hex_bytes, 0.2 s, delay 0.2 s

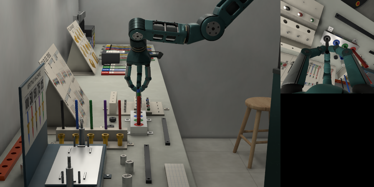R -3 430 1743, -1 100 -1, -8 -1 -100, 8, tips 0 -12 153, 10 6 153, -11 6 152. Base. Camera 564, 0 25 97, 100 -1 0

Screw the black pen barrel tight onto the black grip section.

7FF7F98067F77FC6B8EB98007F080481E80F8047DE8127FB800800800
